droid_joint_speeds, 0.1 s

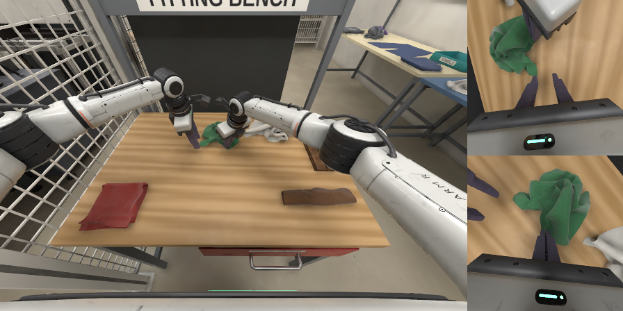R joints 78 -1 -89 42 79 -62 5, 650 29 877, 27 22 -94, 63 -78 0, 2. L joints 82 27 -85 72 79 -79 -38, 609 149 937, 18 -8 -98, -98 -14 -17, 39. Torso joints 406. Base. Head 0 49. Camera 148 0 1373, 66 0 -75, 0 -100 0

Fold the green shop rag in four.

[0.00, 0.00, 0.00, 0.00, 0.00, 0.00, 0.00, 0.98, 0.00, 0.00, 0.00, 0.00, 0.00, 0.00, 0.00, 0.69, 0.000, 0.000, 0.000, 0.00, 0.00, 0.00]
